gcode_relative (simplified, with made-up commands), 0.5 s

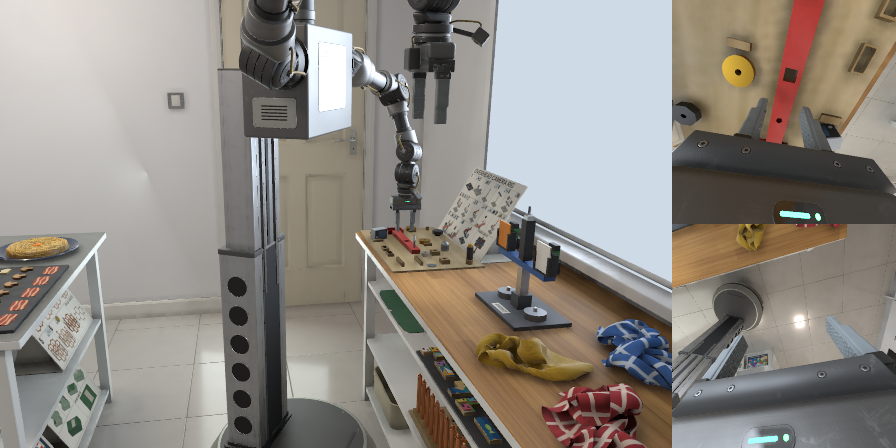R 460 -419 558, 0 0 -100, 48 -88 0, 110. L 221 585 66, 0 0 -100, -88 -48 0, 45. Base. Camera 630 -1441 629, -31 92 -26, 95 32 0

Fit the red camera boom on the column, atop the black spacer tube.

T2 G91 G1 X-0.5 Y1.3 Z-3.8
